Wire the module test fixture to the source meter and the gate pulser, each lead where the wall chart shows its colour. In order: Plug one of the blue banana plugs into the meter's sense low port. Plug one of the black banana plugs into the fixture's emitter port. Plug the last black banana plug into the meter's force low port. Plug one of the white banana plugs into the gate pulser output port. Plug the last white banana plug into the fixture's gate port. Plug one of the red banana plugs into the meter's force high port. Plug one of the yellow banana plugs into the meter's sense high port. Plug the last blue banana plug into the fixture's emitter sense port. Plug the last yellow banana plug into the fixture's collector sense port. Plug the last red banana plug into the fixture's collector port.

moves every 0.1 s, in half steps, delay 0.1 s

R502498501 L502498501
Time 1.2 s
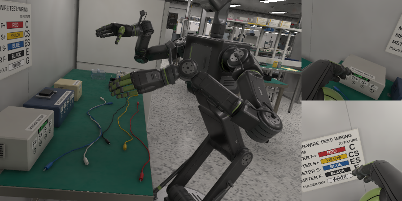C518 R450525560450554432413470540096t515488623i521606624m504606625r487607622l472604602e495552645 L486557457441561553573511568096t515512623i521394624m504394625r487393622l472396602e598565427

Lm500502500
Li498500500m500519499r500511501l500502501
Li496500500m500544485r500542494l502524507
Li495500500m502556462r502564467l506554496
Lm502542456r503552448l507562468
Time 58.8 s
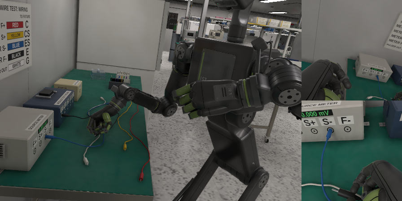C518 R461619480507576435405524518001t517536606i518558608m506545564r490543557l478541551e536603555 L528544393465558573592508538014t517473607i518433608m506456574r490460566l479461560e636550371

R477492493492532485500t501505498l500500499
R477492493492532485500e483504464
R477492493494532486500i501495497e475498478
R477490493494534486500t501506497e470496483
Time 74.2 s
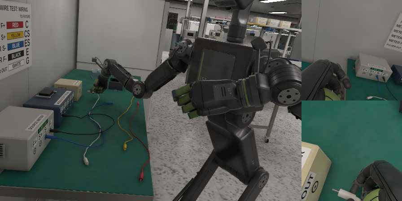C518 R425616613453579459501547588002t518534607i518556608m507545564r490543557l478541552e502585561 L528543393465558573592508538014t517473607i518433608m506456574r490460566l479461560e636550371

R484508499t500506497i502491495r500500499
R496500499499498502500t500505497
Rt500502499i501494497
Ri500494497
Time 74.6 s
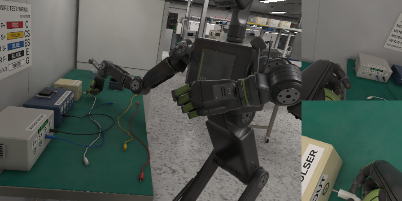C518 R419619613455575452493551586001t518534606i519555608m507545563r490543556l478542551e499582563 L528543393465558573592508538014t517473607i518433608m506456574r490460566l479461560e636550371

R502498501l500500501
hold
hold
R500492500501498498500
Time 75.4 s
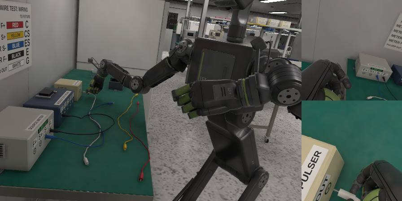C518 R418618613457576451491550586002t518533607i519556608m507545563r490543556l478542551e498580564 L528543393465558573592508538014t517473607i518433608m506456574r490460566l479461560e636550371

R492494500
R490496499
R490496499
hold
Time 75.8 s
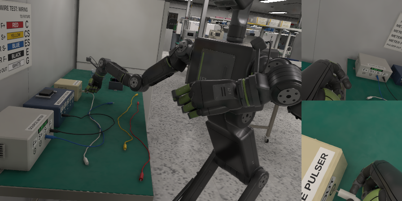C518 R416617613459577451491550586002t518533607i519556608m507545563r490543556l478542551e497578565 L528543393465558573592508538014t517473607i518433608m506456574r490460566l479461560e636550371

hold
hold
hold
R501498498
R501498496
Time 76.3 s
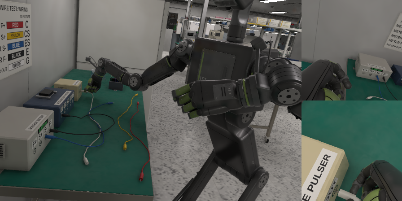C518 R416617613458577451491550586002t518533607i519556608m507545563r490543556l478542551e496578565 L528543393465558573592508538014t517473607i518433608m506456574r490460566l479461560e636550371

hold
hold
hold
R498496499t500505497i501492495m500500501r500500501l501499500
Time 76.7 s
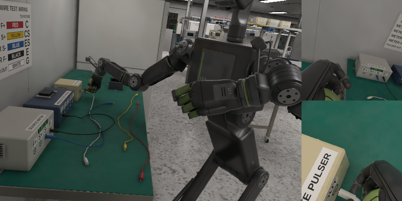C518 R416617612458577451491550586002t518533607i519556608m507545563r490543556l478542551e496578565 L528543393465558573592508538014t517473607i518433608m506456574r490460566l479461560e636550371

R496496499t500507496i502490494
R494496500l501500500
R492496498m500500499r500501499
R490496497t501509496i502489493
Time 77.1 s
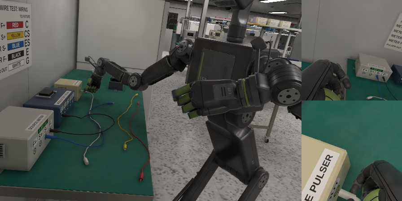C518 R415617613458577451491550586001t517534606i519556608m507545564r490543557l478541552e496577565 L528543393465558573592508538014t517473607i518433608m506456574r490460566l479461560e636550371

R487494496t502510494i503487491
R485494496t502512494i502485490
R487492494t502514493i500482487
R491494495t504515492i503481486
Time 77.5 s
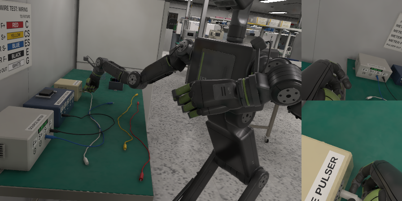C518 R413616612459577451492550586001t516535606i519556609m507545563r490543556l478542551e494575566 L528543393465558573592508538014t517473607i518433608m506456574r490460566l479461560e636550371

hold
R493494496t505515492
Rl500500499
hold
R489494495
hold
R497496497
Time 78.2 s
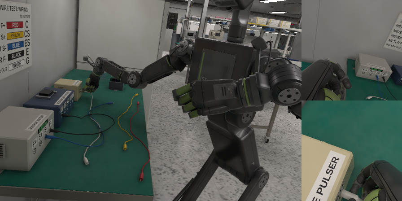C518 R412616612459577451492550586001t516535605i518556609m507545563r490543556l478542551e494575566 L528543393465558573592508538014t517473607i518433608m506456574r490460566l479461560e636550371

R504500499
R506500500
hold
hold
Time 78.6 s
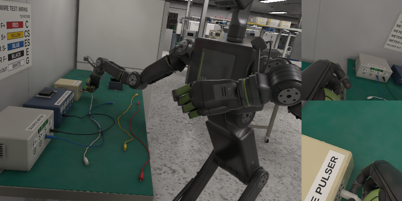C518 R413616612458577451491550586001t517535606i519556609m507545563r490543556l478542550e494576565 L528543393465558573592508538014t517473607i518433608m506456574r490460566l479461560e636550371

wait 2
R499498498t502508497i502489494
R498498499t499500500i500499500
R500496500t500498500i500502500
R502496501t501495501i500504499
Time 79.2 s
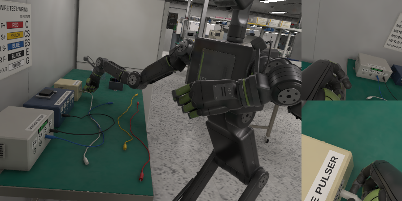C518 R413616612458577451491550586001t517534606i518556609m507545563r490543556l478542550e494575566 L528543393465558573592508538014t517473607i518433608m506456574r490460566l479461560e636550371

R507492504t501493499i499510499m500499503r500499502l500499501
R510488507t501492500i499510499m500499506r500496504l501498505
R512484510t500498500i499506500m500500507r500499505l500499504
R510484509i500501500m500500506r500499503l501498504
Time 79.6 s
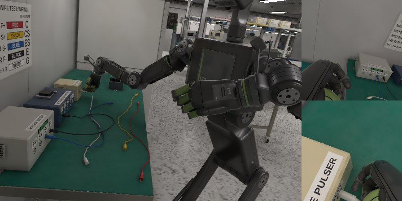C518 R413615613458577451491550586012t517527606i518565608m507544565r490542557l478541552e495576566 L527544393465558573592508538014t517473607i518433608m506456574r490460566l479461560e636550371

Rm500500506r499501505l500499504
Rt500501500i500499500l501499504
Rl500500503
Rr500500502
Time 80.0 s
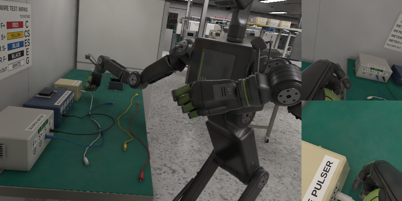C518 R414614614458577451491550586012t517528606i518566608m507544573r490541563l478539558e495575567 L528543393465558573592508538014t517473607i518433608m506456574r490460566l479461560e636550371

R506494502t500498500i500501500l500500501
R517476507501500502500t500498500
R533456509r500499501
R551444496504500507500
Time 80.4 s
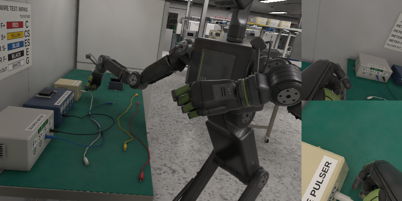C518 R416612615458577451491550586013t517527606i517567608m507544574r490541565l478539559e496576567 L527543393465558573592508538014t517473607i518433608m506456574r490460566l479461560e636550371

R565446475507498510500e543554473
R559464440509486511500
R542484412508476509500
R530498398506470508500
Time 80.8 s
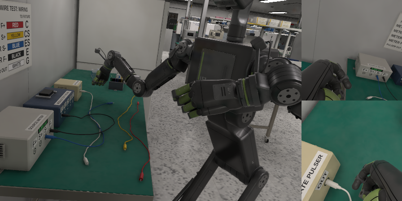C518 R427602610455576454485545588014t517526606i517567608m507544574r490540566l478539559e503586561 L528543393465558573592508538014t517473607i518433608m506456574r490460566l479461560e636549371

R522502394504468507500
R521506393504468507500
R520506395504468507500
R520506395504468507500
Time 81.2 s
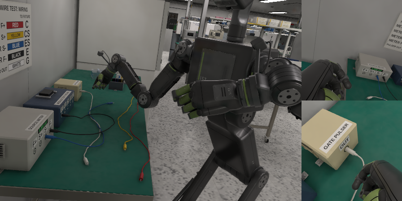C518 R433602587462576448463539584014t517526606i517567608m507544574r490540566l478539559e512595549 L528544393465558573592508538014t517473607i518433608m506456574r490460566l479461560e636550371

R520504395504468507500
R520504395504468509500e549524475
R519504397504470509500e562522508
R519504399504470507500e566516532
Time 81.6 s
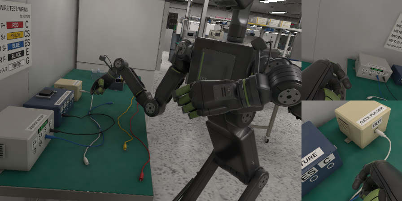C518 R437604563470576442442533574014t517526606i517567608m507544574r490540566l478539559e521601540 L528544393465558573592508538014t517473607i518433608m506456574r490460566l479461560e636550371

R519504399504468507500e560510544
R519504397504468507500e547504539
R518504395504470507500e536500533
R517504397504470507500e523500515
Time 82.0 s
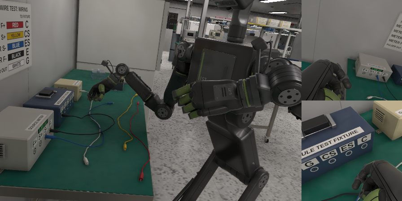C518 R442605540480577440424527559014t517526606i517567608m507544574r490540566l478539559e534604548 L528543393465558573592508538014t517473607i518433608m506456574r490460566l479461560e636550371

R517506397504470507500e513500512
R517506397504470507500e506498514
R519504397504468507500e498500501
R519504397504468507500
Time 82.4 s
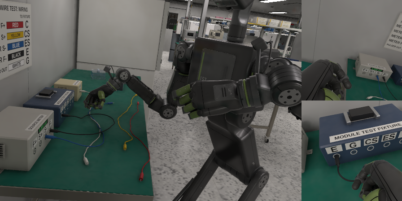C518 R446607516490579439411520541014t517526606i517567608m507544574r490540566l478539559e537604551 L528544393465558573592508538014t517473607i518433608m506456574r490460566l479461560e636550371

R518504395504470507500
R518504395504470507500
R518504395504468509500e477498487
R517504397504468509500e465494498
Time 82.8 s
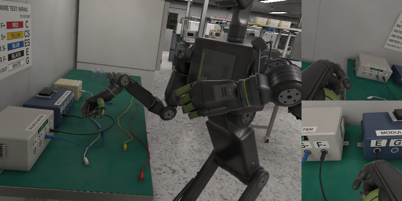C518 R451608493500581441403514520014t517526606i517567608m507544574r490540566l478539559e535604546 L528544393465558573592508538014t517473607i518433608m506456574r490460566l479461560e636550371

R519504397504470507500e465494484
R519504399504470507500
R516506401504468507500
R516512409504466507500
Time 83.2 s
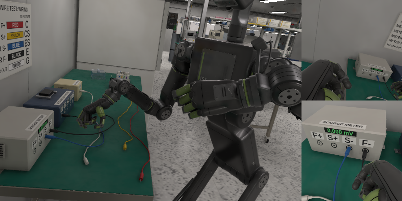C518 R455610470508583445400508497014t517526606i517567608m507544574r490540566l478539559e528603542 L528543393465558573592508538014t517473607i518433608m506456574r490460566l479461560e636550371

R515516421504466509500
R511522441505466510500
R508526459504468507500
R504526472504472507500
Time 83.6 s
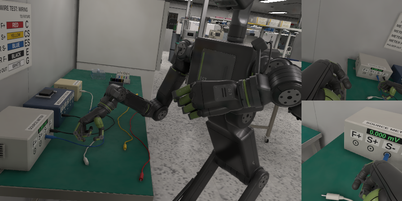C518 R459614453517586452404502471014t517526606i517567608m507544574r490540566l478539559e521602535 L528544393465558573592508538014t517473607i518433608m506456574r490460566l479461560e636550371

R504522480502476507500
R503512490501486504500
hold
hold
